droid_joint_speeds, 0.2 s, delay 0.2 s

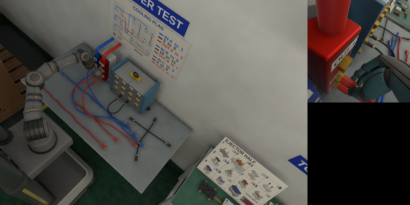R joints -59 81 -81 68 56 70 95, 598 134 122, 30 24 -92, -2 -97 -26, 10, tips 11 25 105, 19 48 106, 4 46 106. Torso joints 575. Base. Camera -60 -570 1392, 50 19 -84, 61 -77 19

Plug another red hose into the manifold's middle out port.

[-0.12, -0.04, 0.01, 0.21, 0.01, -0.07, -0.08, 1.00, 0.000, 0.000, 0.000, 0.000, 0.000, 0.000, 0.000, 0.000, 0.000, 0.000, 0.000, 0.000, 0.00]
